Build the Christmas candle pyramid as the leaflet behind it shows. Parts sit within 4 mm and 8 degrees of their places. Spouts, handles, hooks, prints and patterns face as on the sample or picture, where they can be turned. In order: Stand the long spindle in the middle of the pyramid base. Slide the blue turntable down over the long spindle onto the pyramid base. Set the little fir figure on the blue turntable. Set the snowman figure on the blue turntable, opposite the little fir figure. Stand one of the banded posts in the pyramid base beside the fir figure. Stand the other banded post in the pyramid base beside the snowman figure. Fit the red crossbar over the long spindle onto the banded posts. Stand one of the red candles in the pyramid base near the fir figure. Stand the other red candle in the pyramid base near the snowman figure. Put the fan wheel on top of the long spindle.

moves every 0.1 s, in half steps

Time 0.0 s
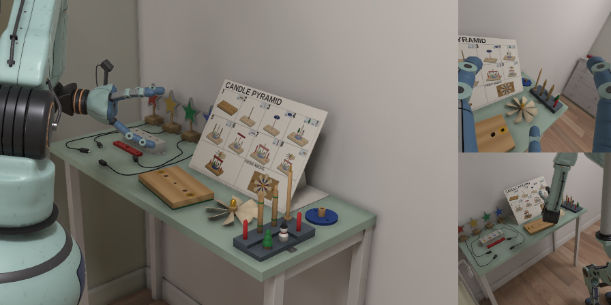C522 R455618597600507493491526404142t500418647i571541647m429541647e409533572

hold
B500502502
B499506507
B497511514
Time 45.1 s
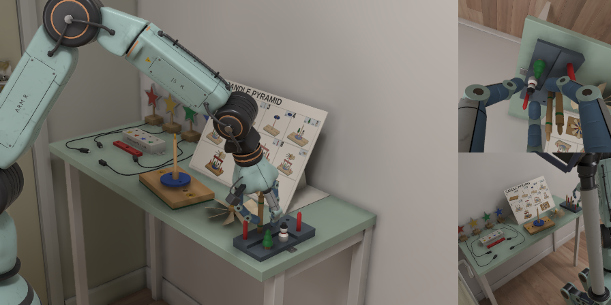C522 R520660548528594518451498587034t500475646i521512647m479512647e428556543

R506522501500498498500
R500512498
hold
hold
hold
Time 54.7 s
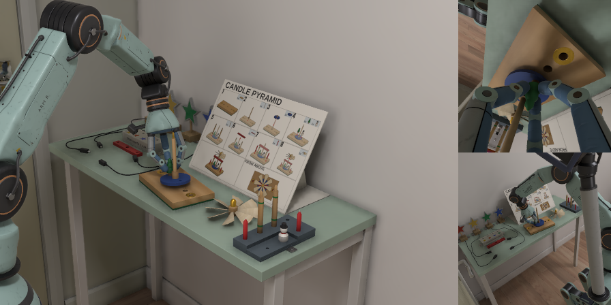C522 R461668632521592466577506564014t500484646i512507646m488507646e415568584

R502502500t500511495i488491493m511493494
R500502500t500504498i496497498m504498498
Rt500499500i501501500m499501500
Rt500497500i503502500m497502500
Rt500495500i504502500m496502500
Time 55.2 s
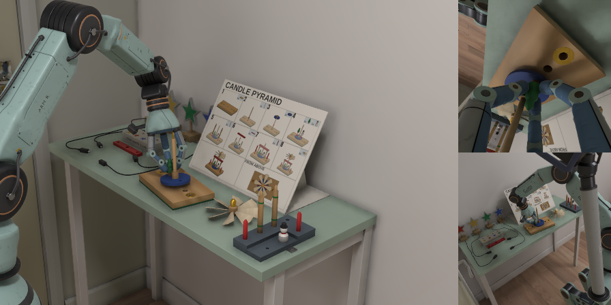C522 R461668632521592466577506564018t500482646i514508647m486509646e415568584

Rt500493500i508504500m493503500
Rt500494500i506503500m495503500
Rt500498500
R500498500i501501500
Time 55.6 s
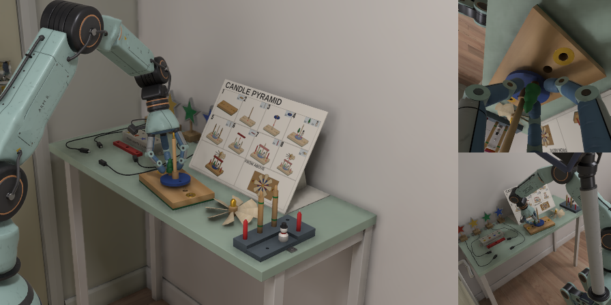C522 R461669632521592466577506564031t500475646i520511646m481511646e416568584

R500490500
R500478500
R500464500
R502452500
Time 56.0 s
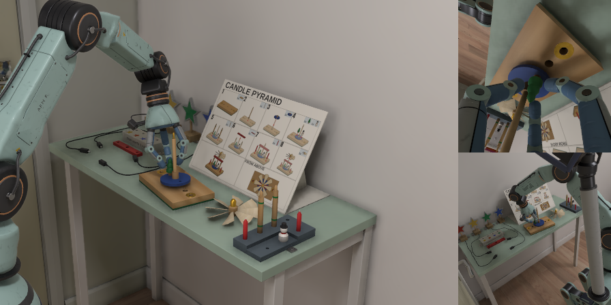C522 R461665632521592466577506564031t500476646i520512647m480512646e415566582

R515452505
R529458509
R544468516
R550474519t500499500i502501500m498501500
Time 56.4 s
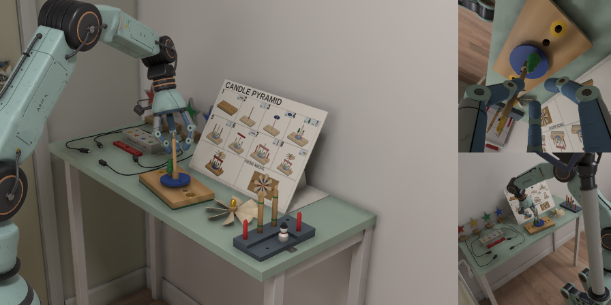C522 R465655633521592467577506564031t500476646i520512647m480512646e416567582

R552470517
R548462515502500498500
R539440506503502494500
R529424491505504491500
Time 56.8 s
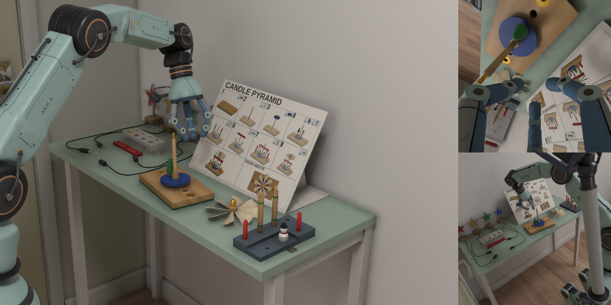C522 R476648637521592467577505564034t500475646i522513647m478513646e419570584

R532434459511508487500
R545458431514510484500
R551478414514510484500
R553492412515510486500
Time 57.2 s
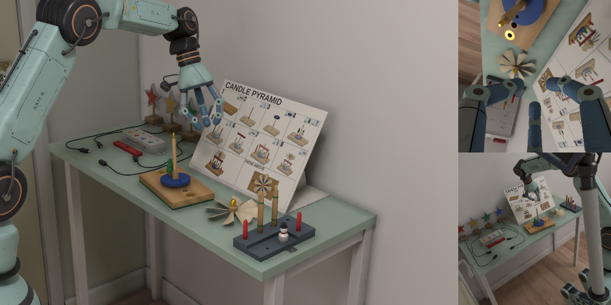C522 R485635626528592474581492559035t500475646i522513647m478513646e417560571

R555498414517510488500
R555498412517510490500
R555498412517510490500
R555500412517510492500
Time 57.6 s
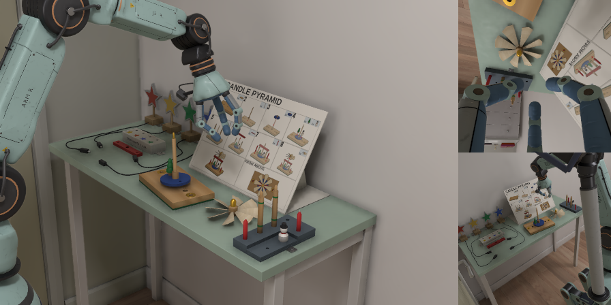C522 R499635605535592484584477549035t500475646i522513647m478513646e414553559

R555500412519510494500
R555500414519510494500
R555498414518510496500
R555500412518510498500
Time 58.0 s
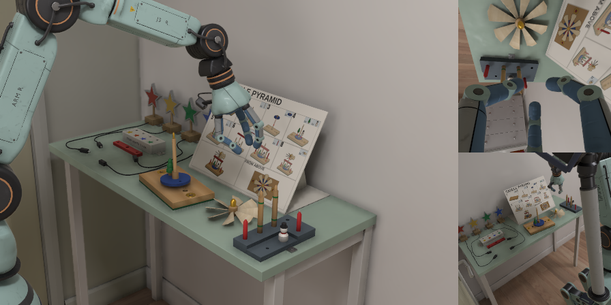C522 R511635586537593495586467538035t500475646i522513647m478513646e413551552

R555500414520510498500
R556504416520510500500
R554512416518510502500
R549522425516510502500
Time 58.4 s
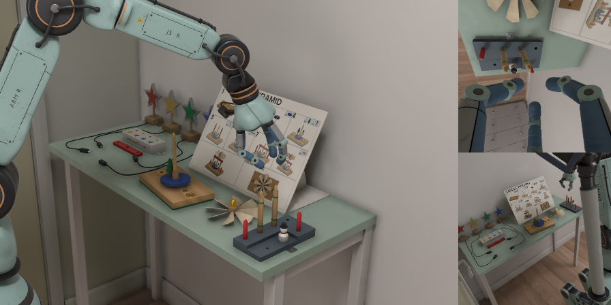C522 R524636567537593507589463526035t500475646i522513647m478513646e418552548

R542542435517510504500
R531560453515508505500
R517576474510506503500
R505582491506504501500
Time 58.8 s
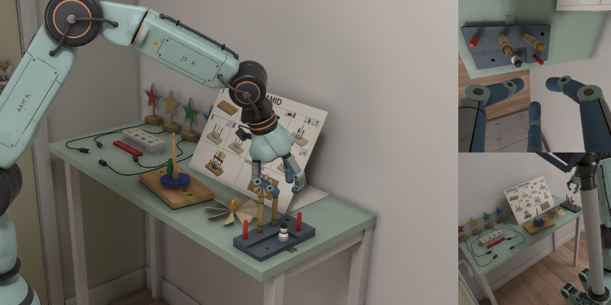C522 R530649557534593515592463517035t500475646i522513647m478513646e428557545

R500572500504504502500
R498562500
R498544500
R500526502
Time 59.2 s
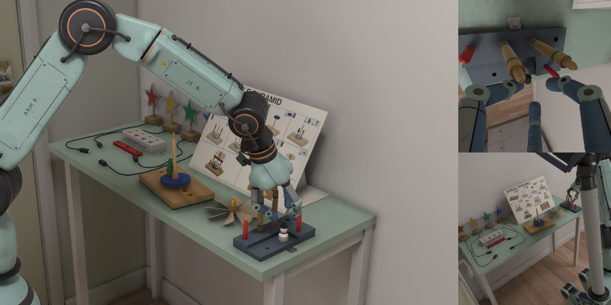C522 R530662557534593516592464514035t500475646i522513647m478513646e433560545

R500512500
hold
R498500500
hold
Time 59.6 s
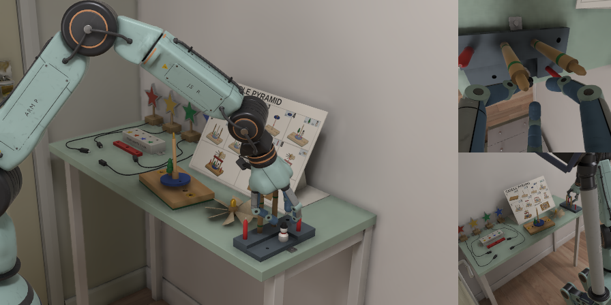C522 R530664557534593516592464514035t500475646i522513647m478513646e434561545

R500502502
R500508500
R498518500
R498530500
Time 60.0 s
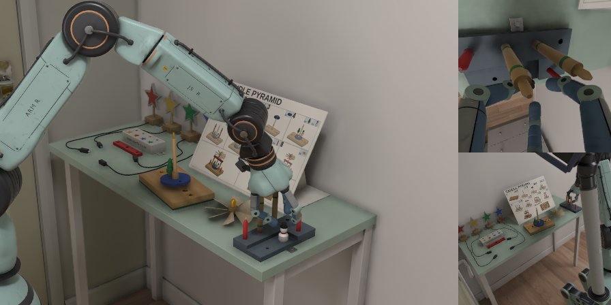C522 R530666557534593516592464514035t500475646i522513647m478513646e435561546

R500536500
R500530500
R500522500
R500510500
